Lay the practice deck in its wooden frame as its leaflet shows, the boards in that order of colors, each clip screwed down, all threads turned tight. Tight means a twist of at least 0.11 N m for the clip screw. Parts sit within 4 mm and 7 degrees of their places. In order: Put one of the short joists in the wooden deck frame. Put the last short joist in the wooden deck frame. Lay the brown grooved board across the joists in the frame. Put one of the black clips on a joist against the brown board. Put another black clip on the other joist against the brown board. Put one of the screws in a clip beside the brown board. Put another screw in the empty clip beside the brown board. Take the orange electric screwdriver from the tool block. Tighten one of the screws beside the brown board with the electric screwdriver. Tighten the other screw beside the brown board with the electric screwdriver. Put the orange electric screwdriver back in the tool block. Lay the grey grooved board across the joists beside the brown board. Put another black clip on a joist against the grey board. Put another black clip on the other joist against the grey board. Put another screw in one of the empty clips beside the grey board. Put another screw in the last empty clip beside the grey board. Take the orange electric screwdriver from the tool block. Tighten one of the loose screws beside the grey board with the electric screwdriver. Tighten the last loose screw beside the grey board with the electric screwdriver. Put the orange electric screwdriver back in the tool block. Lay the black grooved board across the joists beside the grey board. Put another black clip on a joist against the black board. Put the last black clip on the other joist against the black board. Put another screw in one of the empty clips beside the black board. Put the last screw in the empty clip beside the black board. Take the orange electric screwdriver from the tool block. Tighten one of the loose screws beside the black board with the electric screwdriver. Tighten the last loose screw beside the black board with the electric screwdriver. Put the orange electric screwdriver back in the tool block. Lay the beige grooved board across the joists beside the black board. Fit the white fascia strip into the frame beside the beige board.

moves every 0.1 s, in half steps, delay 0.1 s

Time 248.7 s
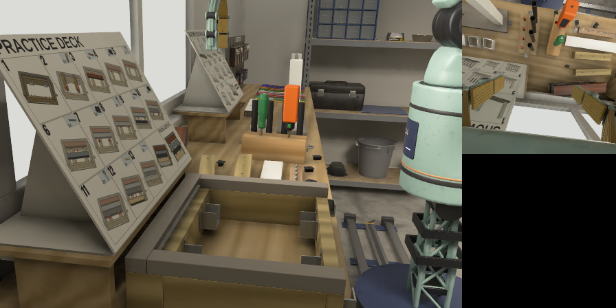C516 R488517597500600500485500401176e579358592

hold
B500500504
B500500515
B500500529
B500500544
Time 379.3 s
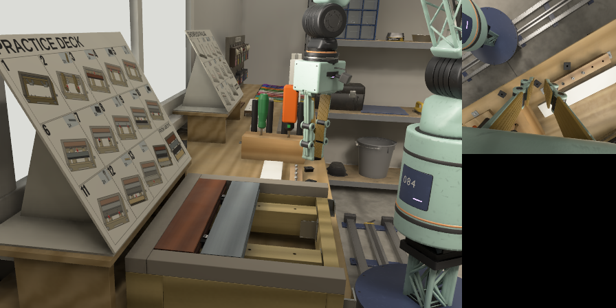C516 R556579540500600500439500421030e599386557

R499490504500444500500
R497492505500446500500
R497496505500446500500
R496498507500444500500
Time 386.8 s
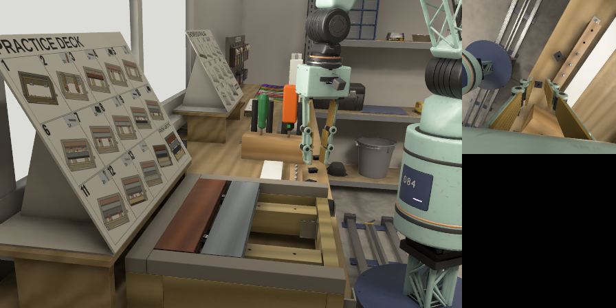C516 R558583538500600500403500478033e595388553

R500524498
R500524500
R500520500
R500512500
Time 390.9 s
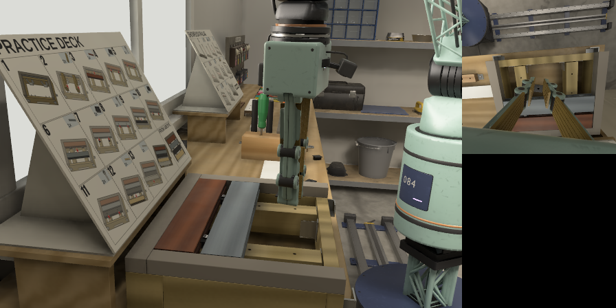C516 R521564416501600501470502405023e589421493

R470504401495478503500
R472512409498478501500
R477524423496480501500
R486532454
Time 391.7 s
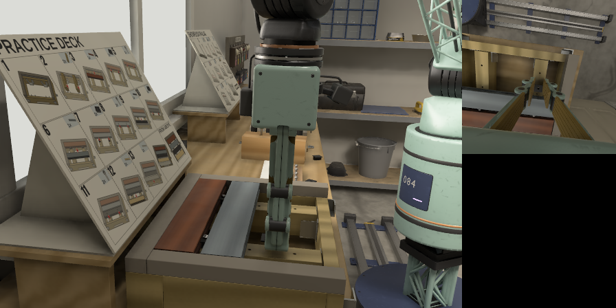C516 R515571397500600499485499401023e584437480

hold
hold
hold
R496502499
R494502501
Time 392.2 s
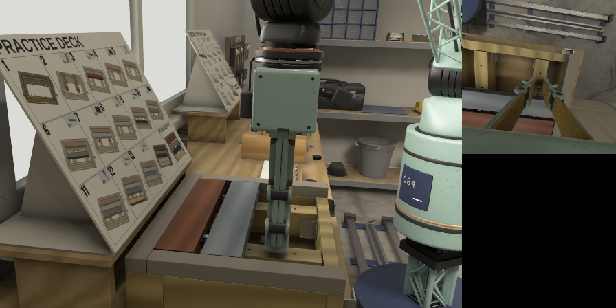C516 R515572397500600500485500401023e584438480

R487506501
R483506502500498500500
R481506502
R483502502
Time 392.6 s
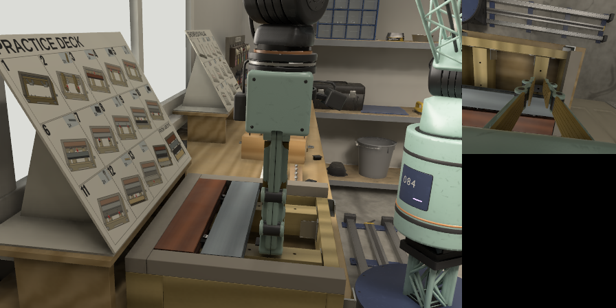C516 R512573398500600500485500401023e581440480

R485502503
R487502503
R491500502
R494500501500500500510
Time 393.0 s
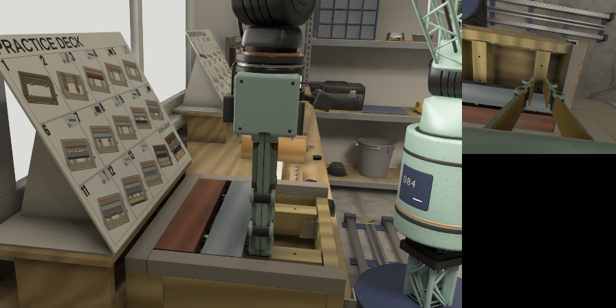C516 R509573398500600500486500401023e580441480

R496500499500500500509
hold
hold
hold
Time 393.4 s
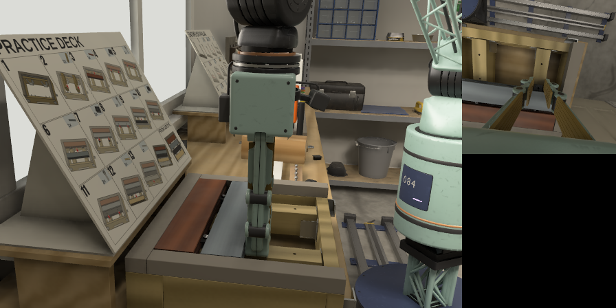C516 R508573398500600500486500401032e579442480

hold
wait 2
R500480500
R503462505
R511454525500504500500
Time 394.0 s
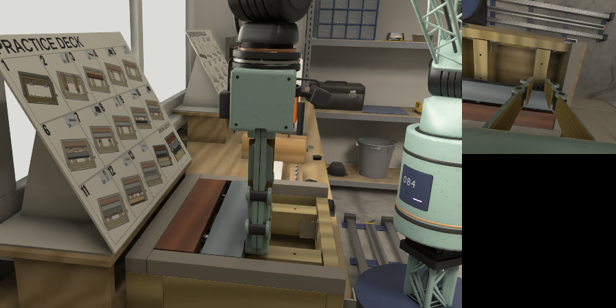C516 R509568399500600500485500401032e580440481

R518464547500506500500
R527478572500508500500
R535492588500510500500
R537500597502512499500
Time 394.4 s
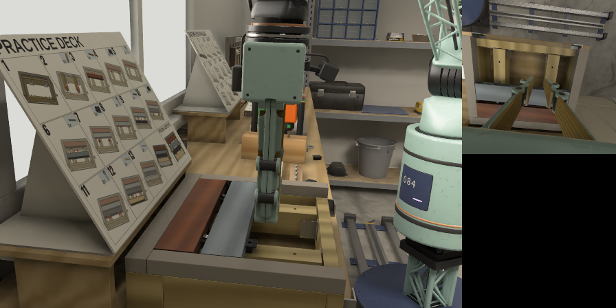C516 R515564416499600499478498402032e585425491

R537498597502512499497
R538500595503512497500
R537500597503512497500
R537500597505510497500
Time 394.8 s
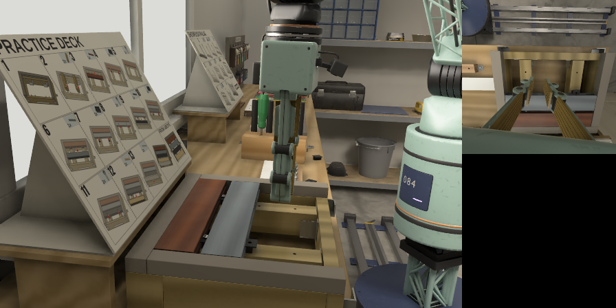C516 R524565437499600498470498405029e591411504

R538500595505510497500
R537500597505512497500
R537502597505512497500
R537500597502510499500
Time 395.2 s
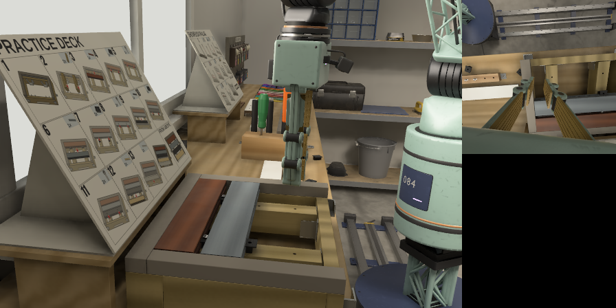C516 R532565458499600498462498408029e596401516

R536500594502510499500
R538500595505512497500
R536502594505512497500
R535500596505512497500
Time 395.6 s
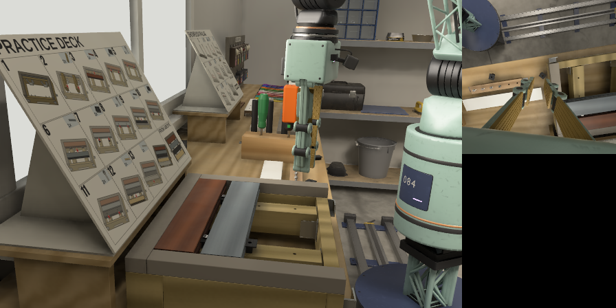C516 R539565476499600498455498411029e601393528

R537500597505512497500
R536504594504510499500
R536508592504510499500
R534522586505512497500
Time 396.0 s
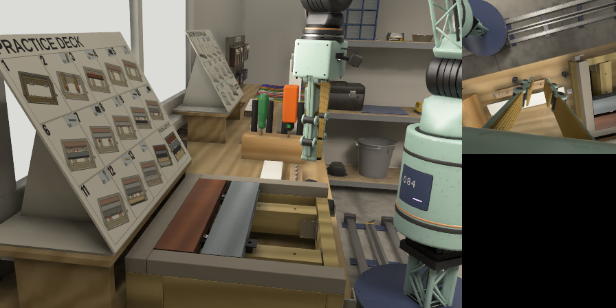C516 R547566497499600498447498415029e606387539

R529536579503512497500
R524552565502510499500
R521558552504508499500
R512552529
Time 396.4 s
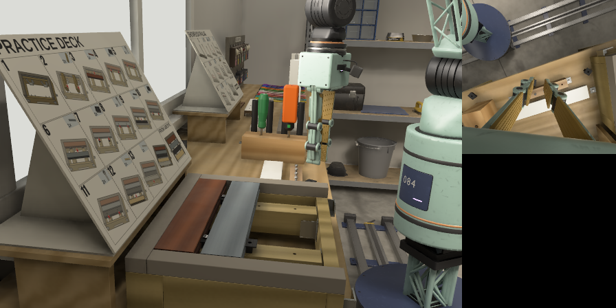C516 R553576512500600498441498419029e602388542

R504538511504502499500
R501522502
R500514500
hold
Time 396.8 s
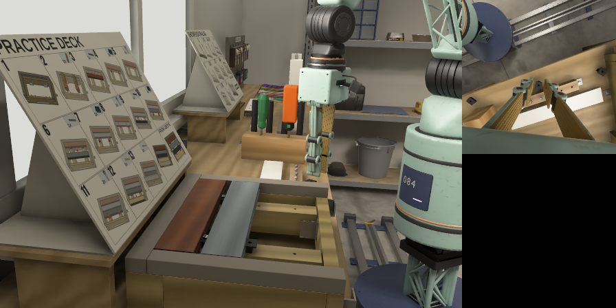C516 R554582513500600500440500420029e597391539

hold
R498500500
hold
hold
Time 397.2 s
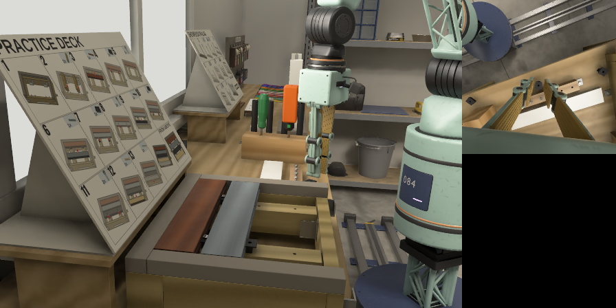C516 R554582513500600500440500420029e597391539

hold
R500506500
R500514500
R498522500
R498526501
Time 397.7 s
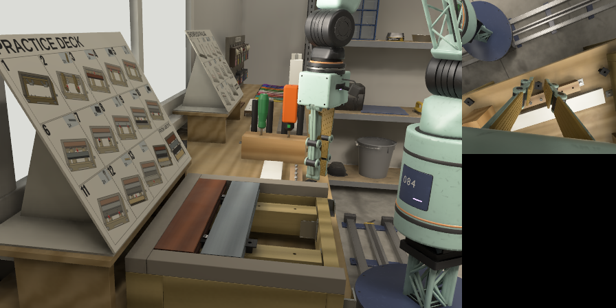C516 R553585513500600500440500420029e595393538

R498524501
R500518500
R502512500
R500508500
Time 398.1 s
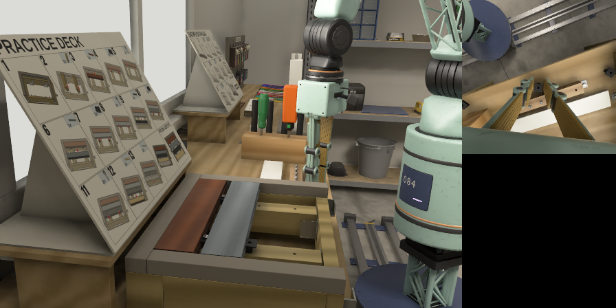C516 R553589513500600500440500420029e591395536

R500504500
hold
hold
R500500500500502500471
hold
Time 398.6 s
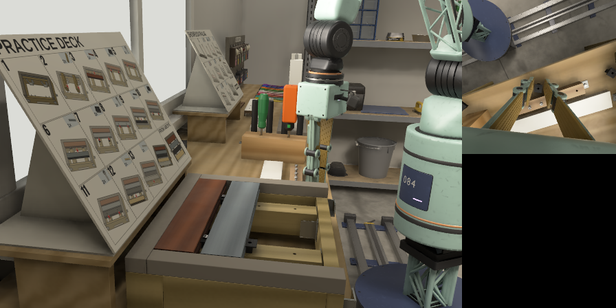C516 R553590513500600500440500420029e591396536

hold
hold
hold
hold
R510492494
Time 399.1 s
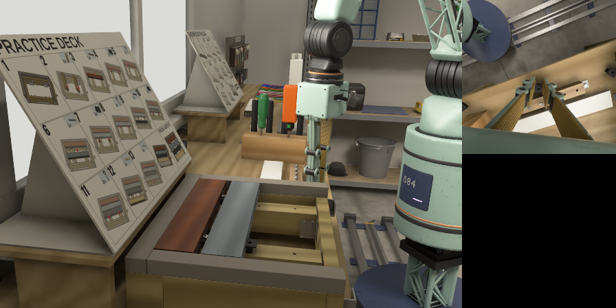C516 R553590513500600500439500421020e591396536

R517486488
R515494489
R505508497
R498512500499500498500
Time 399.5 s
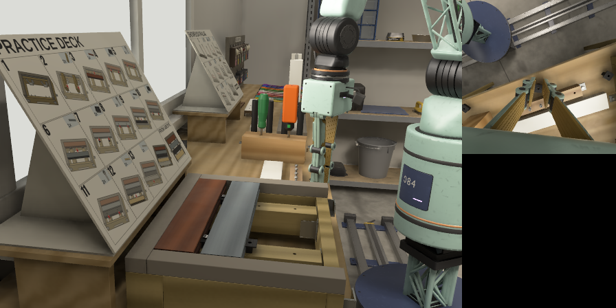C516 R556589511499600501439500420020e593395534

R498506500498500500513
hold
R502500500
hold
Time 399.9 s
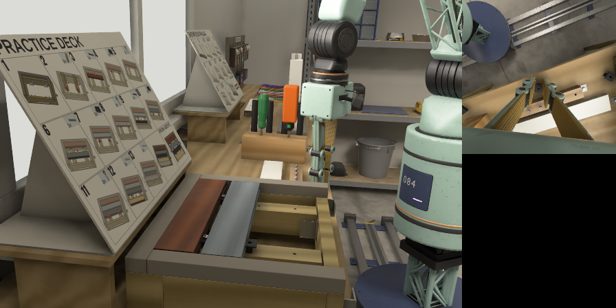C516 R556590511500600500439500420033e592395534

hold
hold
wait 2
R500480502500494500500
R500462502500484500500
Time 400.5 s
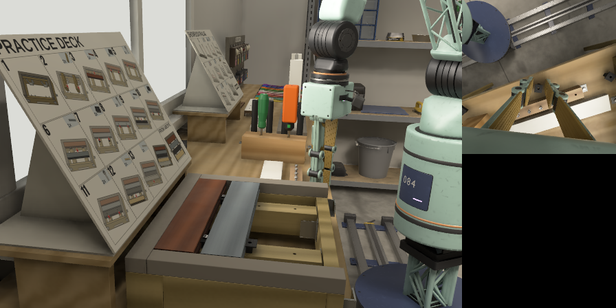C516 R556588511500600500441500419033e593394535

R499466504500466500500
R499484504500452500500
R501492506500444498500
R501492506500444500500
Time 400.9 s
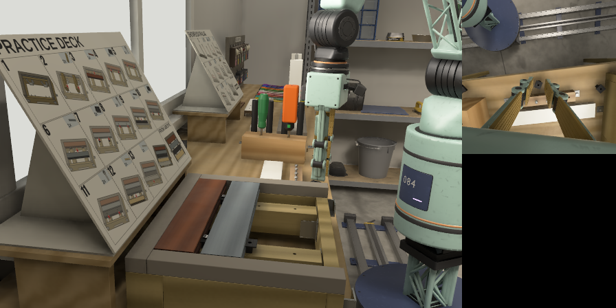C516 R556583512500600499475499403033e597391538

R497492505500444500500
R499490506502444500500
R499490506502444500500
R501490504500444500500
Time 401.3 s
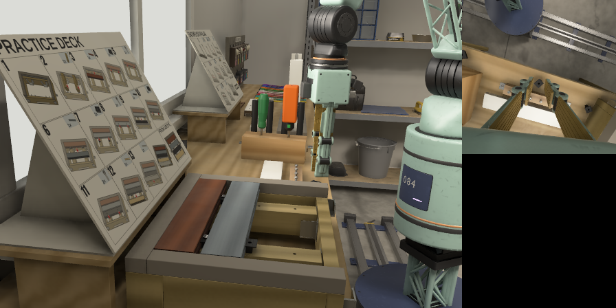C516 R555581514500600500513500401033e599390540

R499490506500444500500
R499492506500444500500
R499492506500444500500
R499492506500444500500
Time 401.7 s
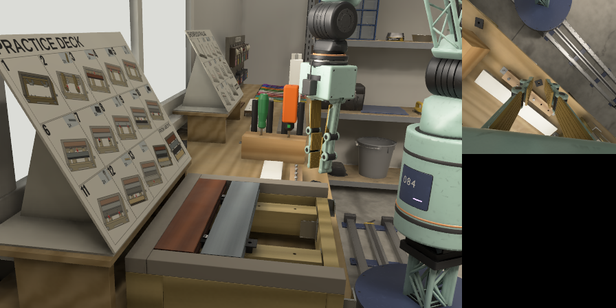C516 R555579515500600499558500419033e600389542

R499494506502450500500
R499500504502456500500
R500510502500470500500
R500518502500484500500
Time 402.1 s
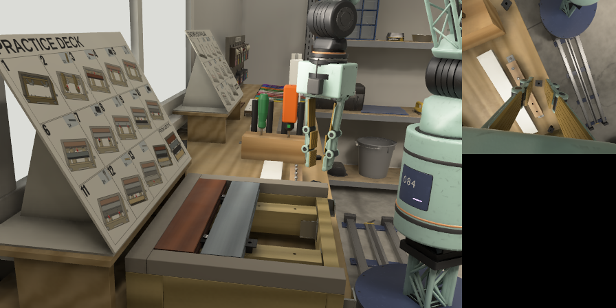C516 R555579516500600500578500437033e600389542

R500518502500494500500
R500514500
R500508500500500500500
hold
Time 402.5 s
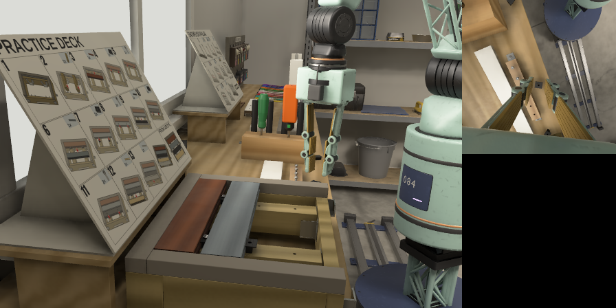C516 R555583516500600500580500440033e597390541

hold
R502510500
R502522499
R500528498
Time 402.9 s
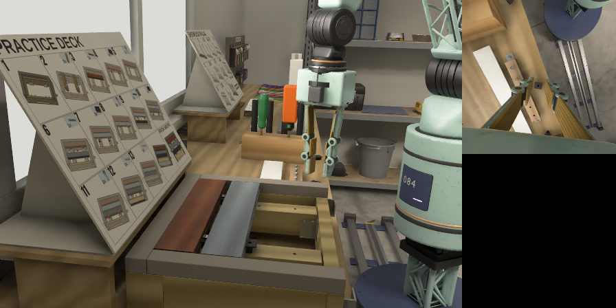C516 R555585516500600500580500440033e595392540

R500528500
R500522500
R500514500
hold
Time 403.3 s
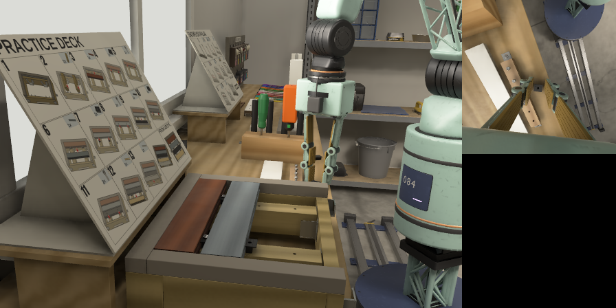C516 R555589516500600500580500440033e591395537

R500502500
hold
R500500500500500500467
hold
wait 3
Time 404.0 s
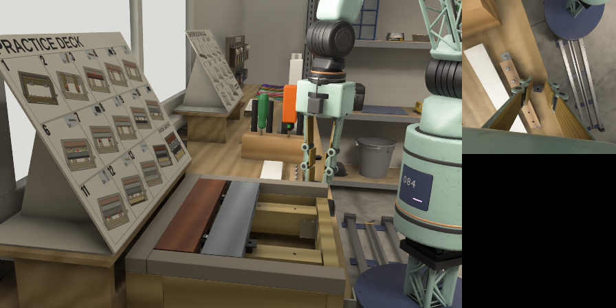C516 R555590516500600500580500440033e591395537

hold
hold
hold
hold
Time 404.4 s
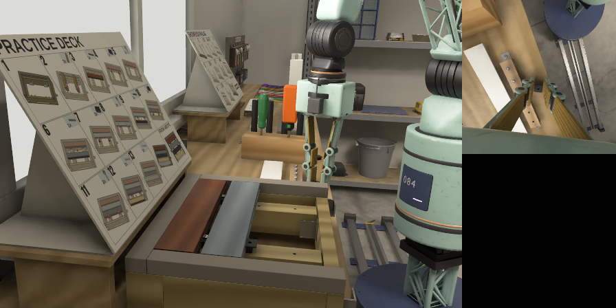C516 R555590516500600500580500440023e591395537

hold
R497474493500504500500
R493446484500508500500
R485428466500518500500
R476428445500530498500
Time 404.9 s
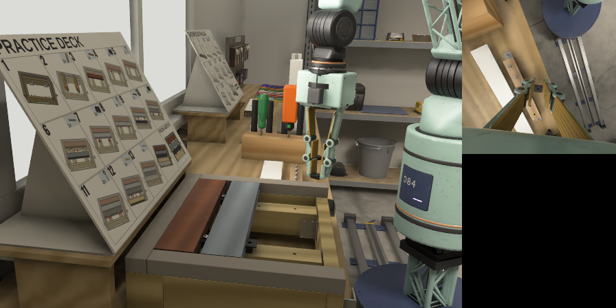C516 R553578510499600500573500432023e599390540

R471432430500534498500
R467444423500534500500
R465458418498534500500
R462468415498536500500
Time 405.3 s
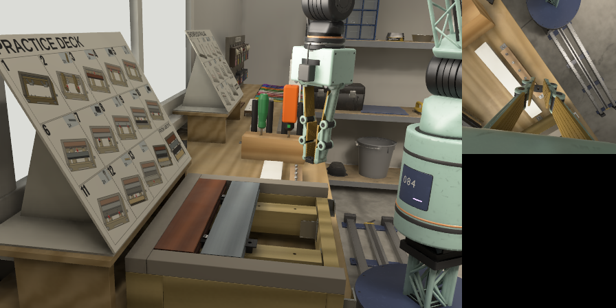C516 R547567496500600501555501417023e604388536

R459482409498536501500
R458492404498534501500
R459498402498534501500
R459500402496534501500
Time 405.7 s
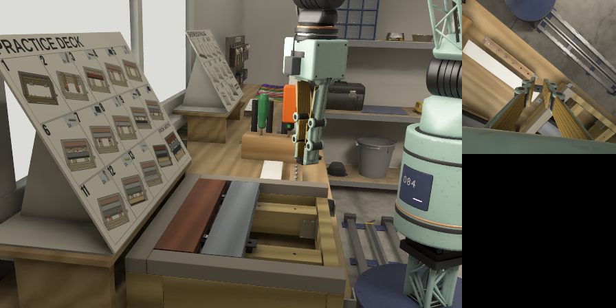C516 R537564473501600502528502404023e600394526

R457502402495534503500
R457504402495534503500
R457504400495536503500
R458504404498534501500
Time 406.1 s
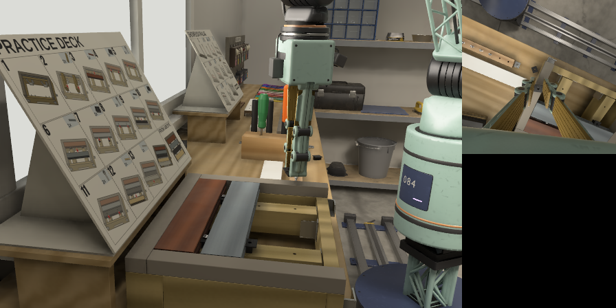C516 R527564452501600502502502400023e594403514

R461510411498532501500
R467522423495530503500
R482530455495518503500
R493530484
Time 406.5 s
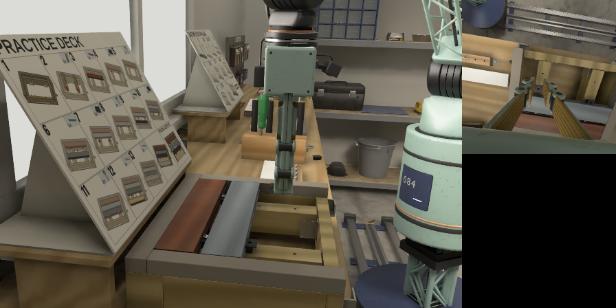C516 R522568439501600502485502401023e589413504

R500522500
R501516502
hold
hold
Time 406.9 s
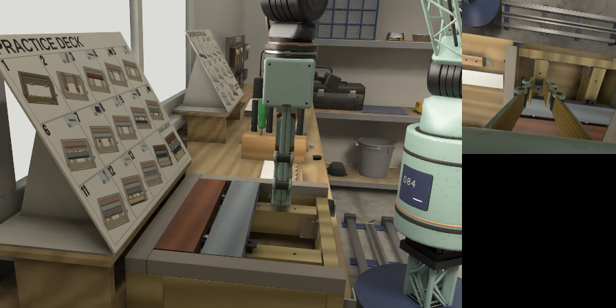C516 R522571439500600500485500401023e588413504

hold
R498502500
R494504501
R487506503
R483508502
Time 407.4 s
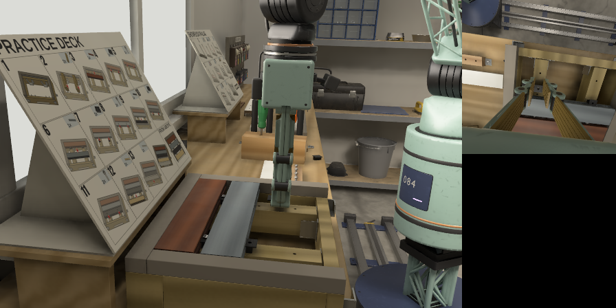C516 R520572440500600500485500401023e587414504

R481506502
R483504502
R485502503
R487500503
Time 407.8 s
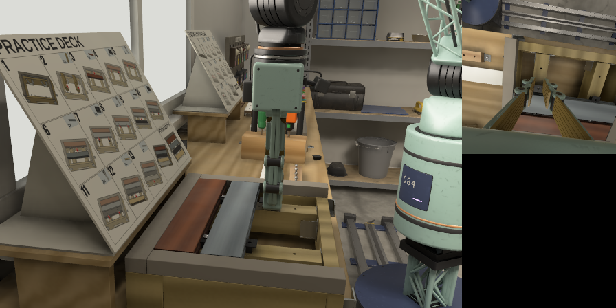C516 R517573440501600500485500401023e584416504

R489500502
R494500501500500502510
R496500501500500500509
R500498500500500500500
